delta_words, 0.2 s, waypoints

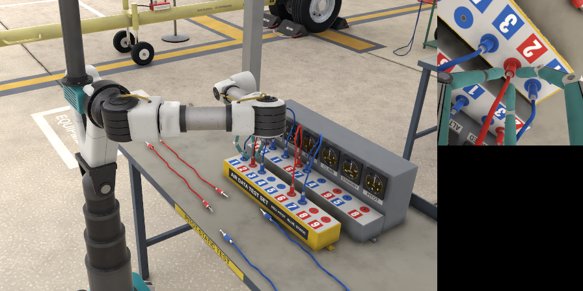R 135 903 1530, 16 99 6, -74 8 67, 19, tips 0 -17 199, 14 8 199, -13 8 199. Base. Camera 1020, 0 49 87, 100 -1 0

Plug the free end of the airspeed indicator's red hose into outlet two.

R left 28 up 18 near 11 tipleft 1 open 12t500497501i504502501m492505501 B500500500
